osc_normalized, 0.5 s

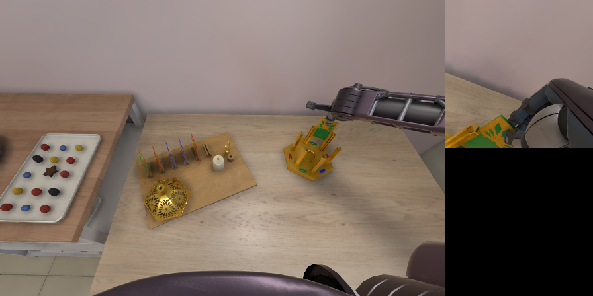R 541 -349 162, 5 -12 -99, 85 -52 11, 0, tips 13 33 104, 20 44 106, 5 44 105, -9 36 47, -18 35 43. Base. Head 0 56. Camera 122 -3 626, 56 0 -83, 0 -100 0

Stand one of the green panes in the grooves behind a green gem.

[0.000, 0.002, -0.258, 0.000, 0.000, 0.000, 0.99, 0.000, 0.000, 0.000, 0.000, 0.000, 0.000, 0.000, 0.000, 0.000, 0.000, 0.000, 0.000, 0.000, 0.000, 0.000, 0.000, 0.000, 0.000, 0.000, 0.000]
